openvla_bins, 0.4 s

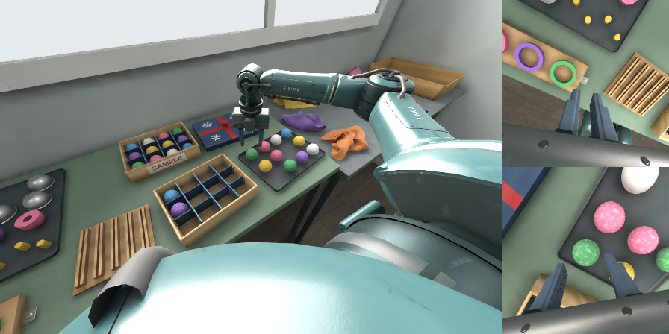R 2 -87 589, 1 67 74, 100 5 -6, 52. L -498 135 196, 0 67 74, 66 -56 50, 15. Base. Head -29 48. Camera 460, 0 -67 -74

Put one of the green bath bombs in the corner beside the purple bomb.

129 147 152 128 128 128 120 128 128 128 128 128 128 34 128 128 128 128 128
